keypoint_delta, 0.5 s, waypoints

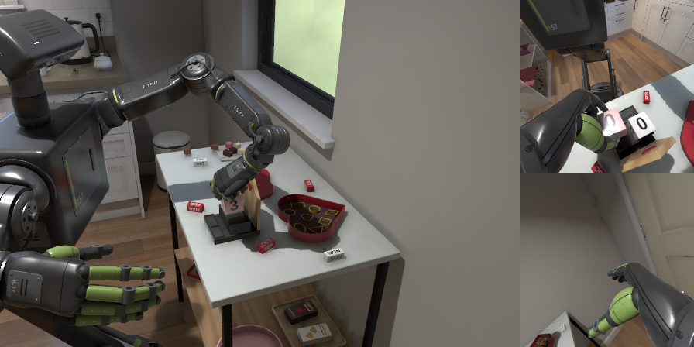R -168 365 426, 64 37 67, 75 -15 -64, 96, tips 15 -12 123, 21 106 124, 4 106 125, -13 107 122, -28 104 102. L -67 560 936, 1 89 45, 94 -16 29, 28, tips 16 -18 124, 15 -77 125, 6 -45 63, -10 -43 56, -22 -42 50. Base. Camera 709, 1 47 88, 100 -2 0

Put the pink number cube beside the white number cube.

R500500500501500501501500501 L525532531463510488492499493t502480496i502519497m500501500r500500500l500500500 B500500500
